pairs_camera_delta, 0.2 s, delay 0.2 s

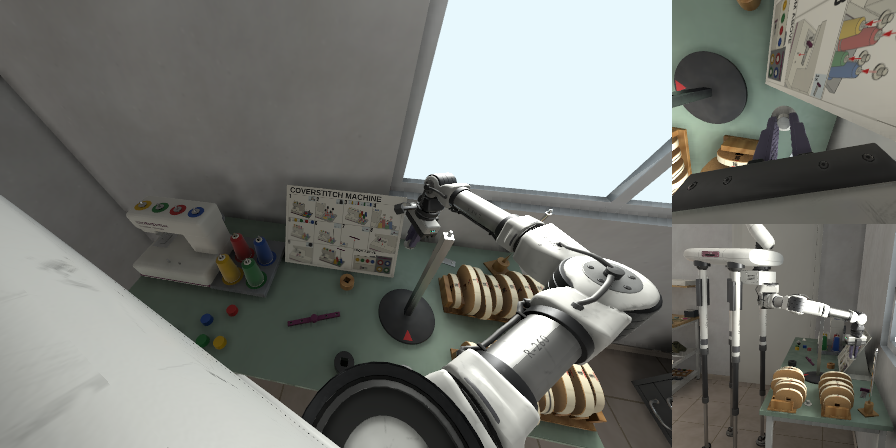R 253 56 755, -11 71 70, -22 -70 68, 16. Base. Head 29 46. Camera 1480, 0 -70 -72

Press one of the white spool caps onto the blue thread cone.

position x=-73 y=-51 z=-45 rotation rx=-0.3 ry=-0.2 rz=-0.1 grip=-16 | base forward=+0 left=+0 turn_left=+0.0
